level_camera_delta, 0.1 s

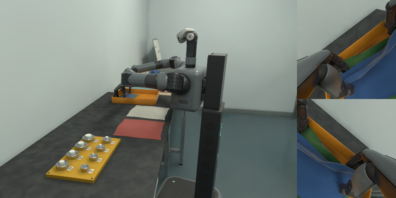R -184 493 1897, 17 98 -8, -98 17 6, 28, tips 16 25 123, 25 69 125, 6 69 125, -15 69 121. L -209 490 1711, 18 98 4, 97 -17 -20, 28, tips 17 -24 124, 26 -69 125, 6 -69 125, -15 -69 121. Base. Camera 523, 0 28 96, 100 -2 0

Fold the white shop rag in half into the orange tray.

R500494500500500500499t500500500i500500500m500500500r500500500 L501494500500500500500t500500500i500499501m500500500r500500500 B500500500
